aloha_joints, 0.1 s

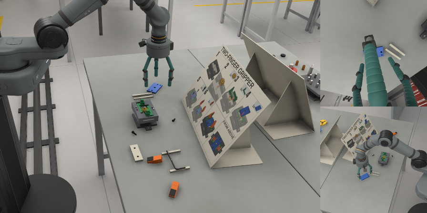R joints -11 -13 48 89 -13 48 6, 606 203 45, 3 0 -100, 10 -100 0, 104. Torso joints 791. Base. Camera 571 -1046 777, 4 82 -57, 100 -1 6
[-0.199, -0.220, 0.830, 1.559, -0.234, 0.846, 0.109, 0.81, 0.791, 0.000, 0.000, 0.000]

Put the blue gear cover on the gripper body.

[-0.198, -0.218, 0.859, 1.543, -0.226, 0.841, 0.103, 0.81, 0.791, 0.000, 0.000, 0.000]
